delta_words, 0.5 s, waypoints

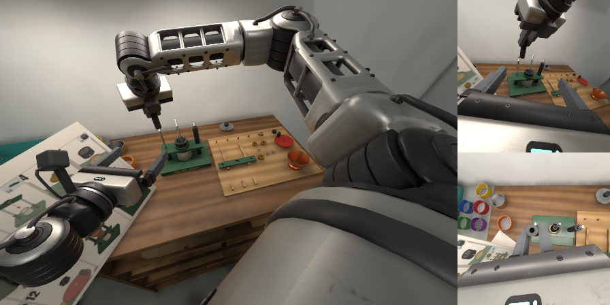R -232 244 430, -30 82 49, 85 0 53, 19. L -208 259 260, 10 17 98, 99 0 -10, 106. Base. Head -44 44. Camera 500, 0 69 72, 100 0 0

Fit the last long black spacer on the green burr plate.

R left 11 down 5 away 18 close 19 L right 0 B500500500
